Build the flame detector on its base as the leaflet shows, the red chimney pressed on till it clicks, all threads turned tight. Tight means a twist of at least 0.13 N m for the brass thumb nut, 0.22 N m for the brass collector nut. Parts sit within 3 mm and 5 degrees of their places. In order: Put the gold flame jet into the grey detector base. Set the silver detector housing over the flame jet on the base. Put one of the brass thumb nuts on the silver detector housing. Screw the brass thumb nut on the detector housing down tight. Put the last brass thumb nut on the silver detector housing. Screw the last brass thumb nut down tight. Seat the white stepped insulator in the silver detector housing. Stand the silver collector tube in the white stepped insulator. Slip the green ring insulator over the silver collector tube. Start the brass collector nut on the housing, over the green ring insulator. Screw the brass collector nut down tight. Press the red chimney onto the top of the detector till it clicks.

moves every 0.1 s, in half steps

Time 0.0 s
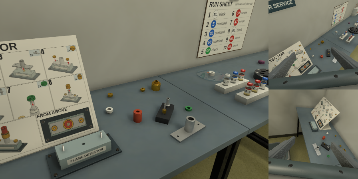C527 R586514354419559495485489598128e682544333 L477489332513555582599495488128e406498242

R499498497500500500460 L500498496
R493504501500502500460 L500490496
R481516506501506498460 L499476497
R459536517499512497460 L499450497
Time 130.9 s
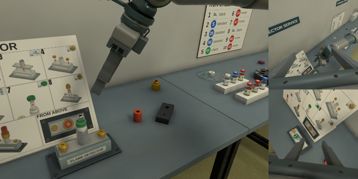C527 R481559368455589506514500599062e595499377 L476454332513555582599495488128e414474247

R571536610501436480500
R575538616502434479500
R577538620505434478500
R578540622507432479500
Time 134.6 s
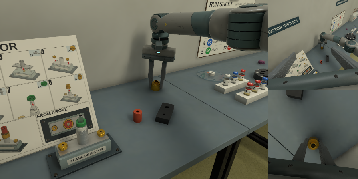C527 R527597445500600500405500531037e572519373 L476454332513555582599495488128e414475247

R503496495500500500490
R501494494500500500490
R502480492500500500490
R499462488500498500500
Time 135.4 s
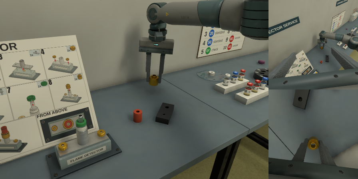C527 R522586437500600500401500517038e580512375 L477454332513555582599495488128e414475247

R439450384499440502500
R430452375499434502500
R429454373498434499500
R427454372498434499500
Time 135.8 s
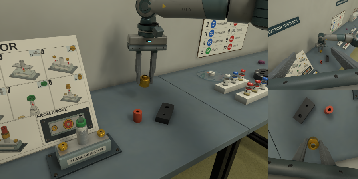C527 R510579417500600501402500479038e586507376 L476454332513555582599495488128e414475247

R428456370498432499500
R427454372497432501500
R427454372497432501500
R429454373498434499500e444474486
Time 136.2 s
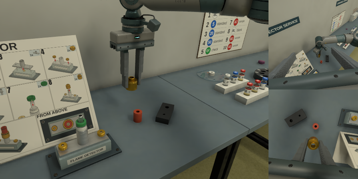C527 R498572395500600500418500443038e582503375 L476454332513555582599494488128e414475247

R427454372500434500500e439472484
R429454373500434500500e433474481
R431456373499432502500e430480479
R431456373498432499500e428478474
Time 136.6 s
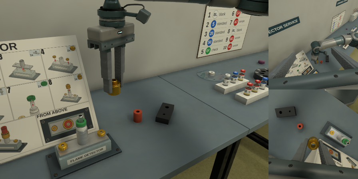C527 R486564374500600500447500415038e572498373 L476454332513555582599494488128e414475247

R430456375498434499500
R430456375500434500500
R435474383499440502500
R449508403499450502500
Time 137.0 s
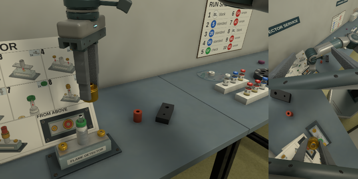C527 R474559353500600500482500402038e559494367 L476454331513555582599494488128e414475247

R465540432499464502500
R483556464500480500500
R495548484
R500528496
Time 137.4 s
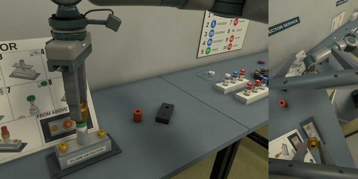C527 R470567347500600500494500400038e553499365 L476454332513555582599494488128e414475247

hold
hold
hold
hold
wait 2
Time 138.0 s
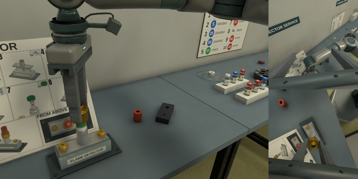C527 R470568346500600500494500400038e553500365 L476454332513555582599494488128e414475247

R504498502
R504498505
hold
hold
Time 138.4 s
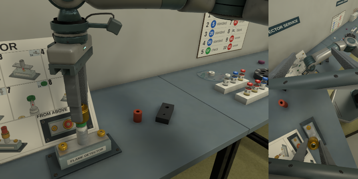C527 R470568347500600500494500400038e553500365 L476454332513555582599494488128e414475247

hold
R503498499
R504500497
R504508497
R503514499
R503520499
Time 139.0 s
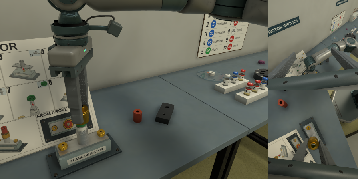C527 R470570347500600500494500400038e553501365 L476454332513555582599494488128e414475247

R503522499
R501522498
R503522499
R503518499
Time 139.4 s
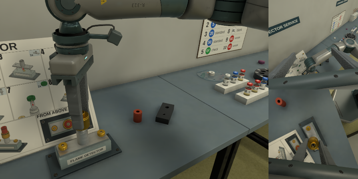C527 R470574347500600500494500400038e553503365 L476454332513555582599494488128e414475247

R503514499
hold
R503502499500506500500
R503504499500544500500
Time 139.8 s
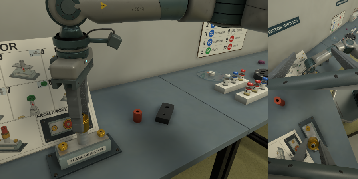C527 R470575347500600500494500400038e553504365 L476454331513555582599494488128e414475247

R503504499500590500500
R503502499500624500500e496498498
R503502499500636500500
R503502499500640500500
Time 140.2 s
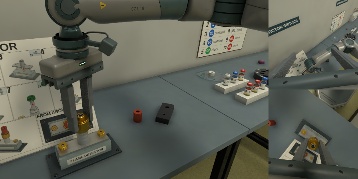C527 R470575347500600500438500421037e553503365 L476454331513555582599494488128e414475247

R503502499500640500500
R503502499500642500500
R503502499500644500500e495494497
R502502501500646500500
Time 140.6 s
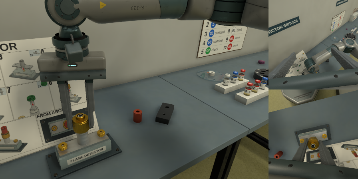C527 R470575347500600500400500492037e553503365 L476454331513555582599494488128e414475247

R502502501500648500500
R502502501502648501500
R502502501502648501500
R502502501500648500500
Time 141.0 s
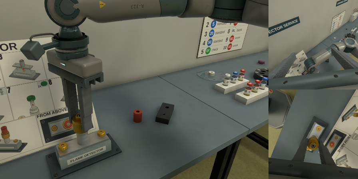C527 R470575347500600500429500571037e553501365 L476454331513555582599494488128e414475247

R502502501500648500500e499490497
R502502501500648500500
R504502502500648500500
R504502502500648500500
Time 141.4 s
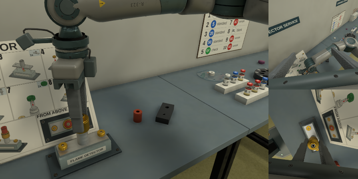C527 R470575347500600500508500600037e553499365 L476454331513555582599495488128e414475247

R504502502500648500500
R504502502500646500500
R504502502500646500500
R504502500500648500500
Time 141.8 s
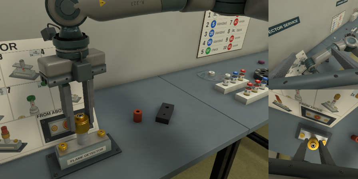C527 R470576347500600500581500559037e553497364 L476454331513555582599494488128e414475247

R504502500500648500500e497484496
R504500500500648500500
R504500500500648500500
R504500500500648500500
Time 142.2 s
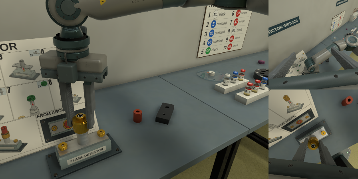C527 R470576347500600500597500475037e553494364 L476454331513555582599494488128e414475247

R504500500500644500500
R504500500500612500500
R504500500500564500500
hold
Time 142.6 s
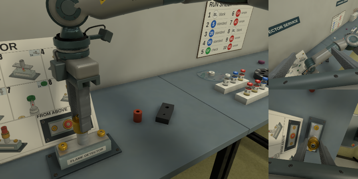C527 R470576347500600500559500419037e552492363 L476454331513555582599494488128e414475247

R504500500500506500500
hold
hold
R504502500500500500510
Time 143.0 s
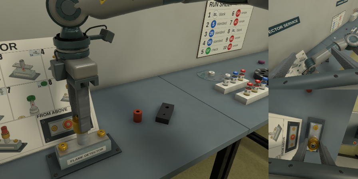C527 R470576347500600500557500418037e552492363 L476454331513555582599494488128e414475247

R504502500500500500509
R503500499500498500500
R501498498500466500500
R501496498500420500500
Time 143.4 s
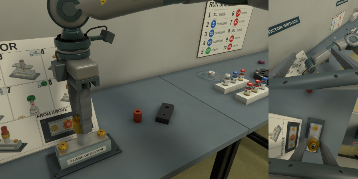C527 R470576347500600500557500418046e553492363 L476454332513555582599494488128e414475247

R501498498500380500500
R503498499500362500500
R501498498500358500500
R501498498500358500500
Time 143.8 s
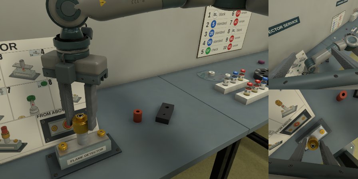C527 R470576347500600500598500482046e553495364 L476454332513555582599494488128e414475247

R501498498500358500500
R503498499500358500500e497512501
R503498499500358500500
R503498499500358500500
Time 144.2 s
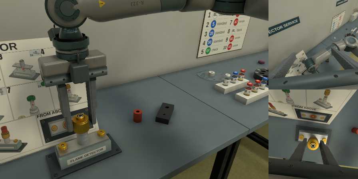C527 R470576347501600500579500561046e552497364 L476454332513555582599494488128e414475247

R503498499500358500500
R503498499499358502500
R503498499499356502500
R503498499500356500500
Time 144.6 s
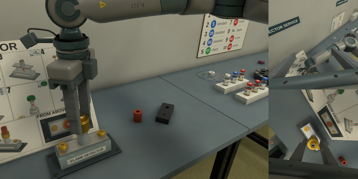C527 R470576347500600500506500600046e553500365 L476454332513555582599494488128e414475247

R503498499500358500500
R503500499500358500500
R501498498500358500500
R503498499500358500500
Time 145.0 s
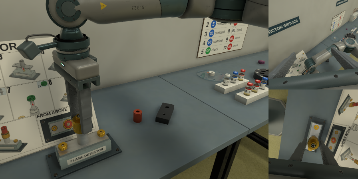C527 R470576347500600500430500571046e553502365 L476454331513555582599494488128e414475247

R503498499500358500500e498504499
R503498499500358500500
R503498499500356500500
R503498499500356500500
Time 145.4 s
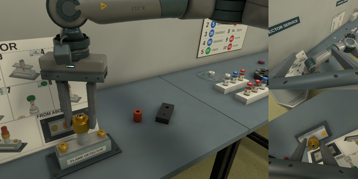C527 R470576347500600500400500494046e553502365 L476454332513555582599494488128e414475247

R503498499500358500500
R503498499500358500500
R501498498500358500500
R501498498500358500500
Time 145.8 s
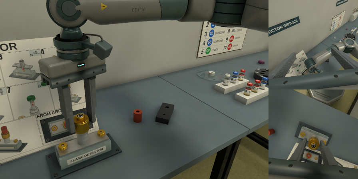C527 R470576347500600500438500422046e553504365 L476454332513555582599494488128e414475247

R501498498500390500500
R503498499500436500460
R503498499500476500460
R503498499500494500461
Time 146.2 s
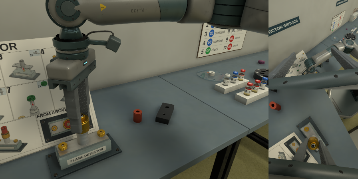C527 R470576347500600500482500402037e553505365 L476454331513555582599494488128e414475247

hold
R503498499500502500500
R503498499502536501500
R503498499500580500500
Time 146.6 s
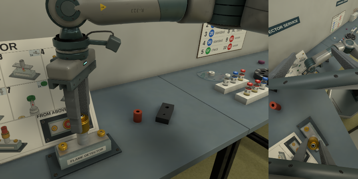C527 R470576347500600500478500402038e553505365 L476454331513555582599494488128e414475247

R503498499500620500500e495490497
R503498499500638500500
R503498499500642500500
R504498500500644500500
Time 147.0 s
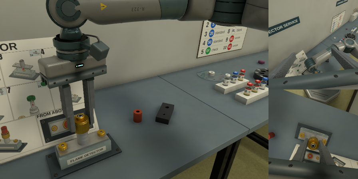C527 R470576347500600500418500443038e553503365 L476454331513555582599494488128e414475247

R504498500500644500500
R504498500500644500500
R504498500500644500500
R503498499500644500500
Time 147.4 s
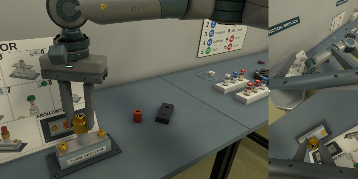C527 R470576347500600500401500514038e553502365 L476454331513555582599494488128e414475247

R503498499500644500500
R503498499500644500500e491492495
R504498500500644500500
R504496500500644500500
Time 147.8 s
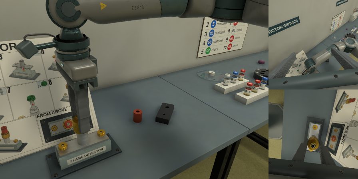C527 R470576347500600500454500589038e553501365 L476454331513555582599494488128e414475247

R504496500500644500500
R504496500500644500500
R504496500500644500500e497486496
R503496499500644500500
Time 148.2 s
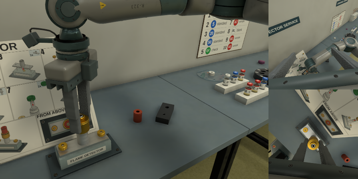C527 R470576347500600500537500593038e553499365 L476454332513555582599494488128e414475247

R503496499500644500500
R503496499500644500500
R503496499500644500500
R503496499500644500500
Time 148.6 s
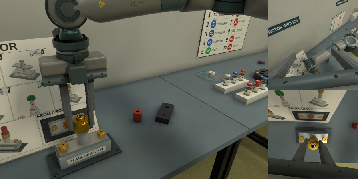C527 R470576347500600500594500533038e552497364 L476454332513555582599494488128e414475247

R504496500500644500500
R504496500500644500500
R504496500500642500500e496482495
R503496499500642500500
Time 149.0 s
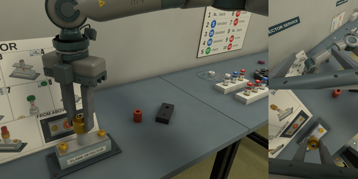C527 R470576347500600500587500451038e552494364 L476454331513555582599494488128e414475247

R503496499500610500500
R503496499500564500500
hold
hold
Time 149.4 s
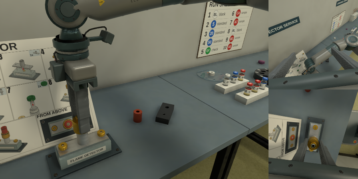C527 R470576347500600500554500416038e552492363 L476454332513555582599494488128e414475247

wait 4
R503494499
hold
hold
R503494499500500500510
R503494499500500500508
hold
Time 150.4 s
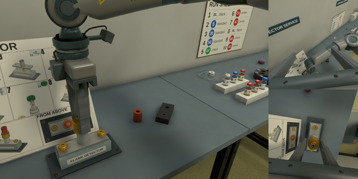C527 R470576347500600500554500416046e552492363 L476454332513555582599494488128e414475247

hold
R503500499500486500500
R503498499500444500500
R503498499500400500500
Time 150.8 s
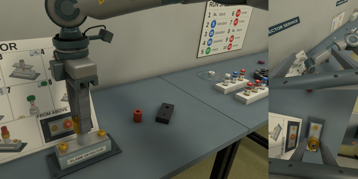C527 R470576347500600500562500421046e552492363 L476454332513555582599494488128e414475247

R504498497500370500500
R504498497500360500500
R503498499499358502500
R503498499499358502500
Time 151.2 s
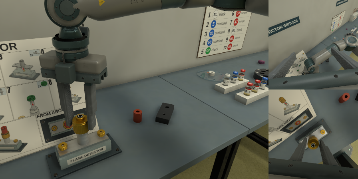C527 R470576347500600500599499489046e552495364 L476454332513555582599494488128e414475247

R503498499500358500500
R503498499500358500500
R503498499500358500500
R503498499500358500500e502510501
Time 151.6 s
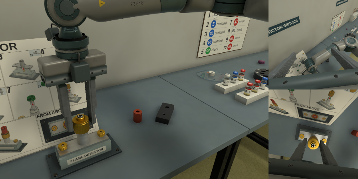C527 R470576347501600500575500567046e552498364 L476454332513555582599494488128e414475247

R503498499499358502500
R503498499499358502500
R503498499500356500500
R503498499500356500500
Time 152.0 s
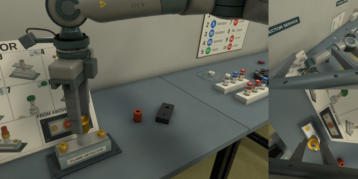C527 R470576347500600500500500600046e553500365 L476454332513555582599494488128e414475247

R503498499500358500500
R503498499500358500500
R503498499500358500500
R503498499500358500500
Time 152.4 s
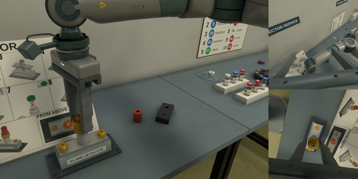C527 R470576347500600500425500566046e553502365 L476454332513555582599494488128e414475247

R503498499500358500500e500506500
R503498499500358500500
R501498498500356500500
R501498498500356500500
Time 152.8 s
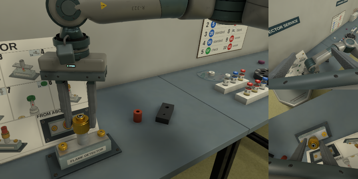C527 R470576347500600500401500488046e553503365 L476454332513555582599494488128e414475247

R503498499500356500500
R503498499500358500500
R503498499500358500500
R503498499500372500500
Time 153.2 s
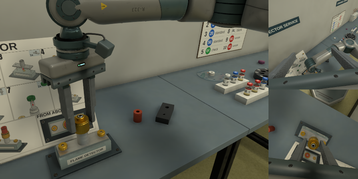C527 R470576347500600500444500417046e553504365 L476454332513555582599494488128e414475247

R503498499500414500500
R503498499500458500460
R503498499500488500460
R501498498500498500460
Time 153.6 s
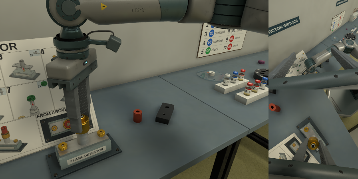C527 R470576347500600500478500402037e553505365 L476454332513555582599494488128e414475247

hold
R503498499500514500500
R503498499500556500500
R503498499500600500500e496494498
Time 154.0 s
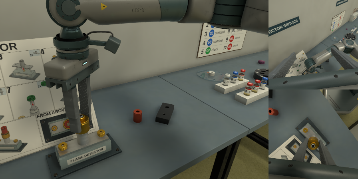C527 R470576347500600500462500408037e553505365 L476454332513555582599494488128e414475247

R503498499500630500500
R502498501500640500500
R502498501500642500500
R502498501500642500500
